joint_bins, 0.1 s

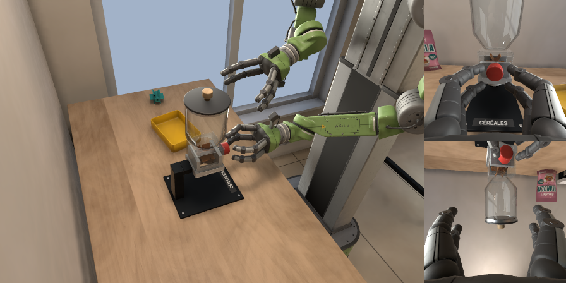R joints -54 -35 35 123 113 82 105, 436 18 1072, 91 16 -37, -17 98 0, 126, tips 18 -74 147, 18 74 147, -18 74 147, -18 -74 147. L joints -44 -45 46 68 55 54 15, 471 60 909, 100 -2 0, -2 -100 0, 38, tips 18 27 147, 18 -26 147, -18 -26 147, -18 26 147. Torso joints 751. Base. Camera 848 670 1559, -34 -67 -66, -91 41 5

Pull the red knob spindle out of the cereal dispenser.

128 128 128 128 128 128 128 255 128 128 128 128 128 128 128 128 128 128 128 128 132 131 128 126 127 123 130 53 128 123 127 128 134 126 128 134 126 128 122 126 128 128 128 128
